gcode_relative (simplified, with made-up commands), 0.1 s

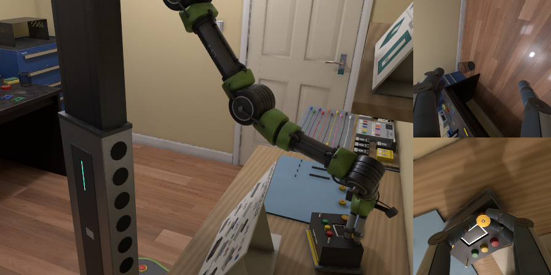R 181 -786 950, 0 0 -100, -100 -8 0, 16, tips 0 -17 144, 12 15 146, -12 17 146. L 216 646 918, 54 41 -74, -62 -40 -67, 126, tips 0 75 145, 12 -74 147, -12 -74 147. Base. Camera -751 -1027 1620, 69 59 -41, 66 -75 3

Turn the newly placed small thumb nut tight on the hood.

T1 G91 G1 X-0.4 Y-0.3 Z0.2 A-0.1 B0.1 C-10.9 S0.7
T1 M100 (thumb) 0.0 1.1 0.5
T2 G91 G1 X0.0 Y0.3 Z-0.2
